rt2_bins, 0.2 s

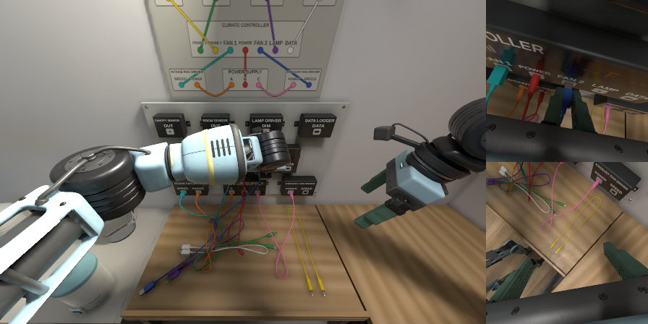R 428 -271 306, 22 29 -93, 80 -60 0, 110. L 628 -58 245, 66 2 -75, 3 -100 0, 15. Base. Head 0 34. Camera 179 0 579, 83 0 -55, 0 -100 0

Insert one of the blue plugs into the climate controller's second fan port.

0 128 128 128 128 128 128 1 133 128 128 128 128 128 255 128 128 128 128 128
